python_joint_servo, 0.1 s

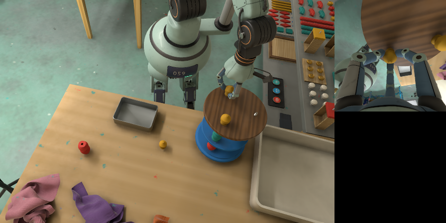R joints -16 2 121 -2 51 84, 351 97 283, 0 0 -100, 38 -92 0, 27, tips 0 -22 147, 18 11 147, -18 10 146. Torso joints 291. Base. Camera 828 -226 962, -51 12 -85, 13 99 6
arm.servo_j([-0.271, 0.029, 2.109, -0.042, 0.886, 1.473])
arm.gripper.move(0.027)
arm.move_thumb(0.000, -0.022, 0.147)
arm.move_index(0.018, 0.011, 0.147)
arm.move_middle(-0.018, 0.010, 0.146)
torso.move(0.291)
base.move(0.000, 0.000, 0.000)

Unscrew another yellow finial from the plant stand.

arm.servo_j([-0.271, 0.029, 2.108, -0.040, 0.891, 0.975])
arm.gripper.move(0.012)
arm.move_thumb(0.000, -0.014, 0.144)
arm.move_index(0.008, 0.004, 0.142)
arm.move_middle(-0.008, 0.005, 0.142)
